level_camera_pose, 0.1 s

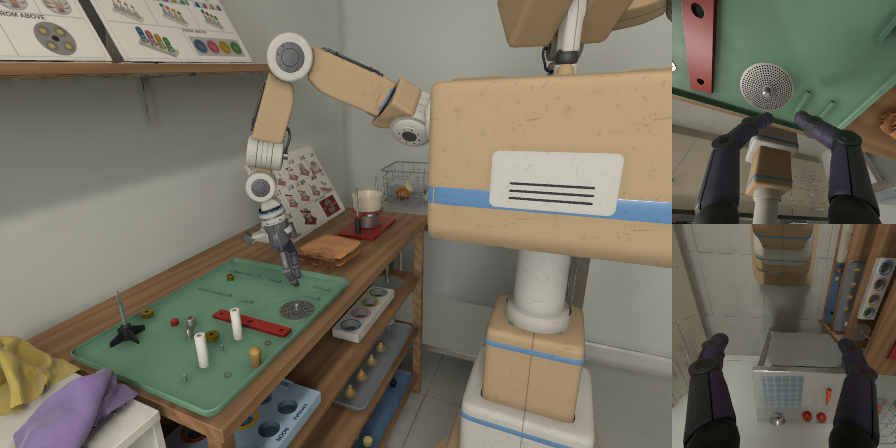R 527 190 1043, 0 100 0, -88 0 47, 126, tips 0 -74 146, 0 74 147. L -117 441 903, 25 97 -1, 4 0 100, 24, tips 0 20 146, 0 -20 146. Base. Camera 518, -2 33 94, 100 5 0
R632547511500600500412500547126t500500500i500500500 L471610476525597499504500600024t500500500i500500500 B500500500

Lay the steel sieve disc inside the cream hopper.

L470612470524597498508500600024
